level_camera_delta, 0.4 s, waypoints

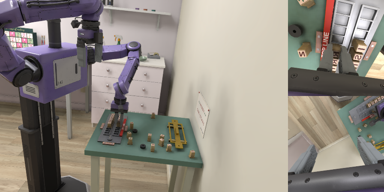R -192 214 842, 0 100 0, 40 0 92, 94. L -86 620 1097, 0 100 0, -100 0 5, 18. Base. Camera 666, 4 38 93, 100 -10 0

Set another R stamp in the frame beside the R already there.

R500500500 L500502500500499500482 B500500500
